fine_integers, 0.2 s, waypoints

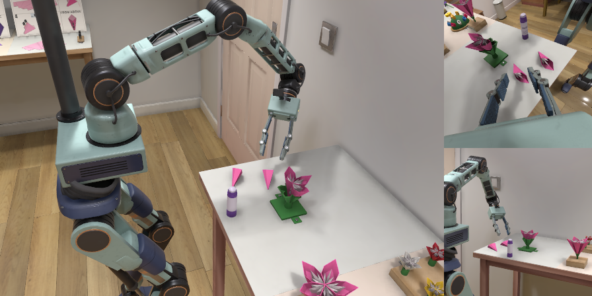R 497 -68 77, -49 -61 -63, -79 61 2, 52. Base. Camera 38 -887 725, 27 78 -57, 95 -32 1
49731,-6772,7675,10182,-20513,4629,5243,0,0,0

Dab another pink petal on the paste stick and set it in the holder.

49804,-6600,7212,10812,-20189,4297,5244,-1,-1,0
